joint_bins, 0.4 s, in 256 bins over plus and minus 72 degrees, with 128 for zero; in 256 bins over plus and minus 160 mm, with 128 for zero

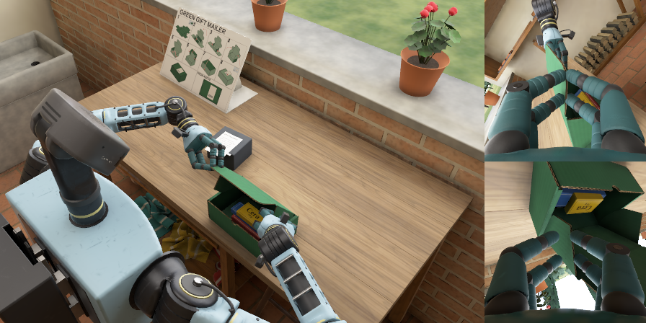R joints 58 74 -76 138 -136 39 153, 451 -117 149, 58 52 -62, -38 85 36, 13, tips 19 -15 128, 19 14 129, -19 19 131, -19 -12 128. L joints 55 56 -60 96 -34 69 139, 442 93 223, -21 -95 -25, -62 32 -71, 0, tips 19 8 127, 19 -6 127, -19 -7 127, -19 7 127. Torso joints 701. Base. Camera -116 -549 1045, 52 50 -69, 69 -72 0

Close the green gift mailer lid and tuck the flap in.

144 120 136 109 181 165 67 77 128 121 130 128 135 130 128 136 129 128 121 129 118 139 132 146 115 110 95 0 128 128 128 128 128 128 128 128 128 128 128 128 128 128 128 128
